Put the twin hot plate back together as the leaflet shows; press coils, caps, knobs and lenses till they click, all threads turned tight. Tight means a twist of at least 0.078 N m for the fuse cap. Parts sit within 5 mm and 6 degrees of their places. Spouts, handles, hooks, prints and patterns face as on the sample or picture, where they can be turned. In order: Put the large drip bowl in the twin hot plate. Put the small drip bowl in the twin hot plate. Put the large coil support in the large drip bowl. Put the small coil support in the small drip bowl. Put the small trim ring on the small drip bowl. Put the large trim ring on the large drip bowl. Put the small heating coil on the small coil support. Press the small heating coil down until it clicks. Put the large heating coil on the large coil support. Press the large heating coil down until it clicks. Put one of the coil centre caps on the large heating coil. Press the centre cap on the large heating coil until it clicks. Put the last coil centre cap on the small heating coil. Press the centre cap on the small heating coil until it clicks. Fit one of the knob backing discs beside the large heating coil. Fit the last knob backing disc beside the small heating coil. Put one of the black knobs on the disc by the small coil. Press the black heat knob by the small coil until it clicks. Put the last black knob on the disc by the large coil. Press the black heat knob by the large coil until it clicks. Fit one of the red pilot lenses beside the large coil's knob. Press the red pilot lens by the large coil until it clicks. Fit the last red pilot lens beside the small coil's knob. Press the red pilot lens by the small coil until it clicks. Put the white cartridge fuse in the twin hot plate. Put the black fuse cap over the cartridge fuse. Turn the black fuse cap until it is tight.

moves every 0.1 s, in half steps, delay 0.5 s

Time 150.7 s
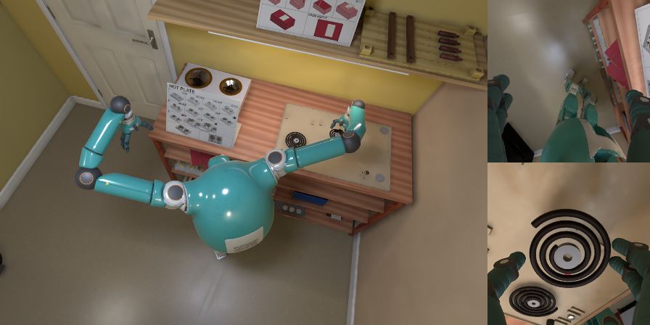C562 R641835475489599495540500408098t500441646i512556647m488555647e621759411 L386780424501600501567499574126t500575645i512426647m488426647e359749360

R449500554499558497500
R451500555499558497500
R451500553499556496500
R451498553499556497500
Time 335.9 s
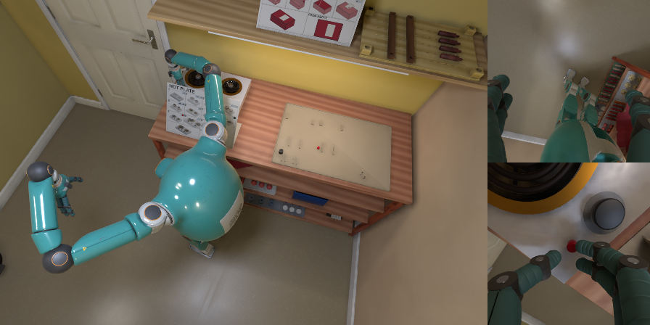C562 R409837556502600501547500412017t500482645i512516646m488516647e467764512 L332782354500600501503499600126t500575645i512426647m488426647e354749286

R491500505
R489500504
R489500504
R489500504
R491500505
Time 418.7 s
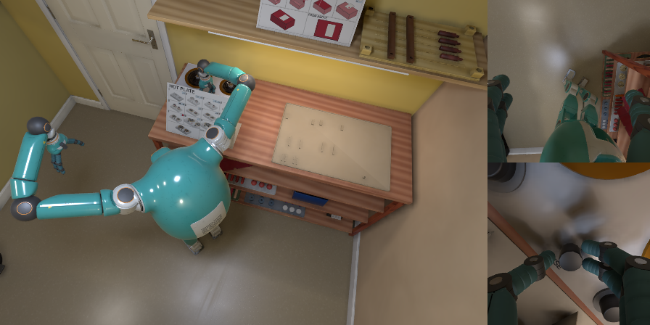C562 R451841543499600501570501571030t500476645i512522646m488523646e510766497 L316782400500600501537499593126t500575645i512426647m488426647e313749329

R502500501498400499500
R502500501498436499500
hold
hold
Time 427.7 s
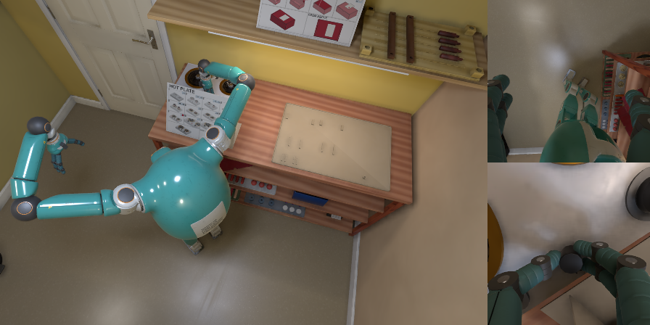C562 R452841544499600501564501423016t500484645i512514646m488519646e509765497 L316782400500600501537499593126t500575645i512426647m488426647e314748329

hold
R497500497499502502500
hold
hold
R495500496500508500500
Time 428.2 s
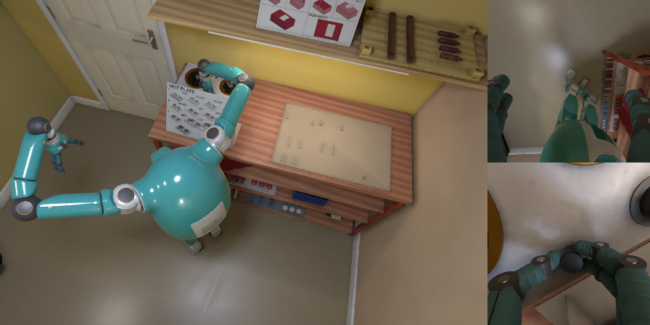C562 R451841544499600501563501422016t500484645i512514646m488519646e509765498 L316782400500600501537499593126t500575645i512426647m488426647e314748329

R495500496500516500500
R497500497500512500500
hold
Ri500492497m500484494
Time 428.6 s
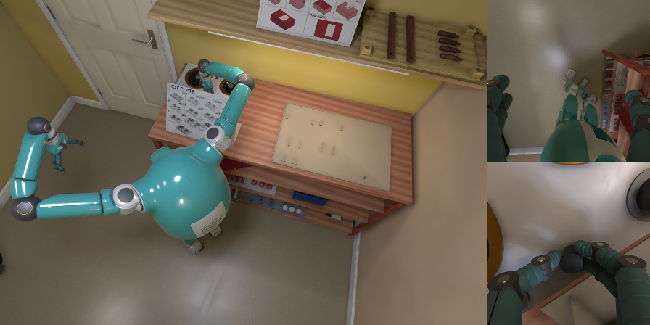C562 R452842544499600501559501419015t500484645i512514646m488519646e509766498 L316782400500600501537499593126t500575645i512426647m488426647e314748329

hold
Rt500511495i500494498m500488496
R494498498t500504499i500498500m500496499
Rt500499500i500501500m500501500
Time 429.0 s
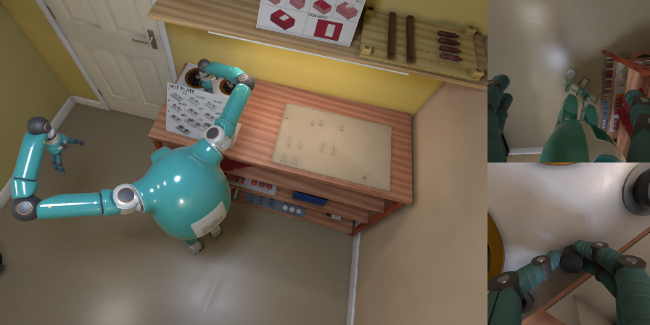C562 R452842544499600501552501415015t500484645i512513646m488519646e509765498 L316782400500600501537499593126t500575645i512426647m488426647e314748329

Rt500498500i500502500m500502500
R497498497t500497500i500503500m500503500
R497498497t500496500i500504500m500504500
Rt500494500i500508500m500504500
R498500499500500500500i500509500m500501500
Ri500509500
R500500500t500495500m500502500
R500498500500496500500t500488500i500511500m500511500
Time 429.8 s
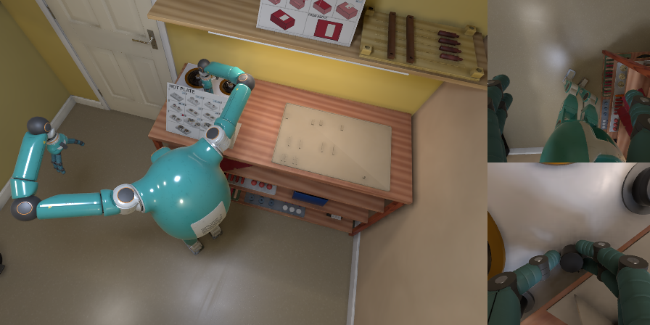C562 R451841544499600501552501414021t500481645i512516646m488522647e509765498 L316782400500600501537499593126t500575645i512426647m488426647e314748329

R500496500500492500500t500481500i500517500m500518500
R500486500
R500474500t500490500
R500468497i500504500
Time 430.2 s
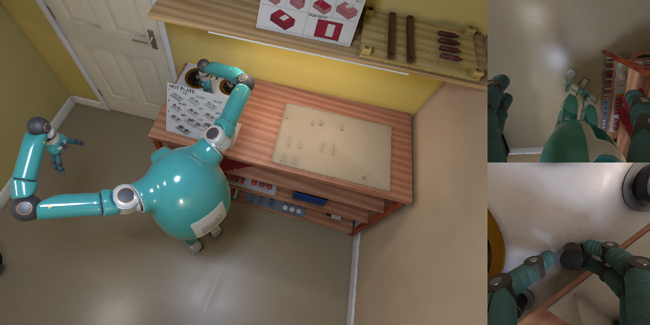C562 R451841544499600501552501414032t500476645i512526646m488524647e509765498 L316782400500600501537499593126t500575645i512426647m488426647e314748329

R498468496
R498460493
R498448490
R496432489
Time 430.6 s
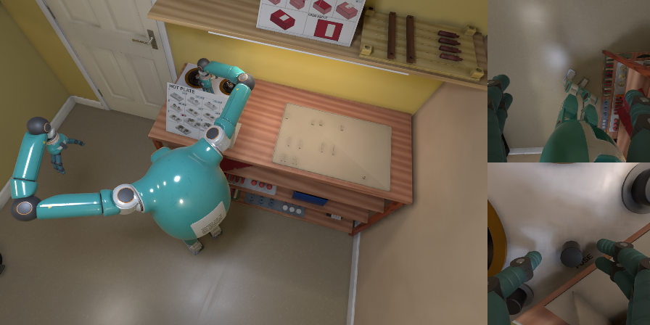C562 R451839544499600501555501416065t500458645i512541647m488540647e509765497 L316782400500600501537499593126t500575645i512426647m488426647e314748329

R496426486
R496430486e501476493
R496440489e499480494
R498454493e497486497
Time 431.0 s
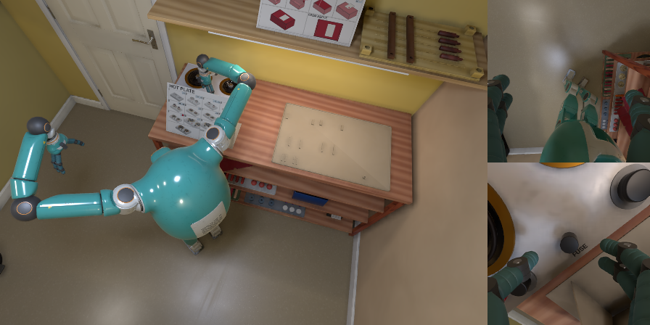C562 R451831542499600501555501416069t500456645i512543647m488542647e510763496 L316782400500600501537499593126t500575645i512426647m488426647e314748329

R498468496
R500484497
hold
hold
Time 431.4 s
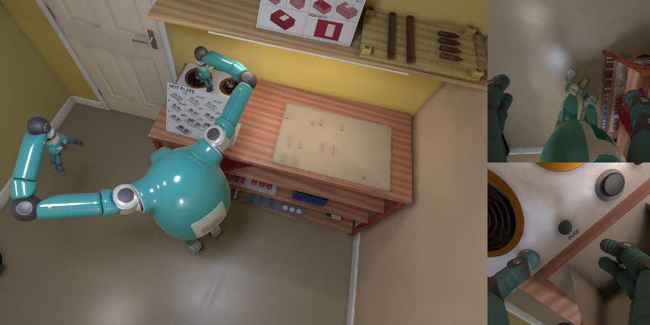C562 R450815540499600501555502416069t500456645i512543647m488542647e511758495 L316782400500600501537499593126t500575645i512426647m488426647e314748329

hold
hold
hold
hold
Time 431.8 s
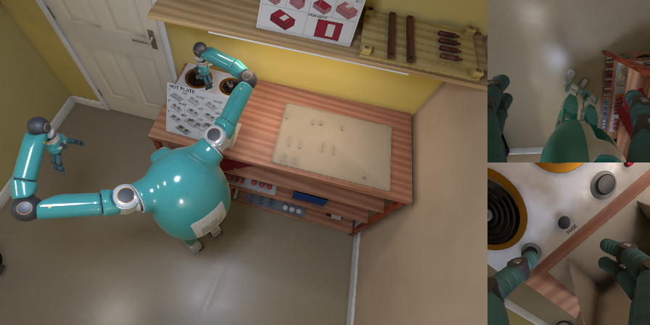C562 R450810539499600501555501416069t500456645i512543647m488542647e511756494 L316782400500600501537499593126t500575645i512426647m488426647e314748329

hold
hold
hold
hold
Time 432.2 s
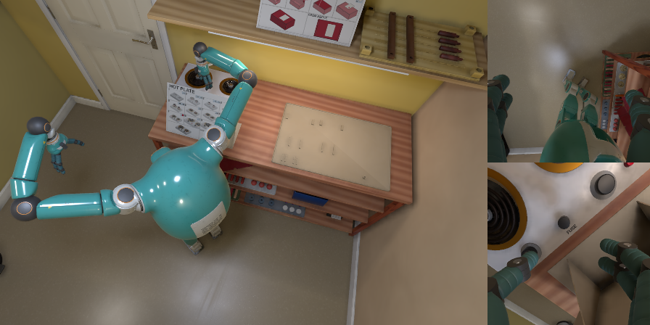C562 R450810539499600501555501416069t500456645i512543647m488542647e511756494 L316782400500600501537499593126t500575645i512426647m488426647e314748329

hold
hold
hold
hold
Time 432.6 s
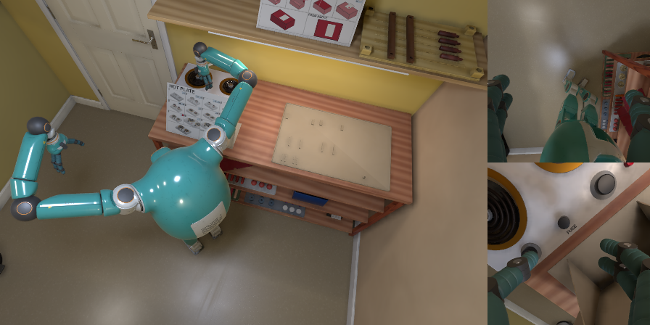C562 R450810539499600501555501416069t500456645i512543647m488542647e511756494 L316782400500600501537499593126t500575645i512426647m488426647e314748329

done
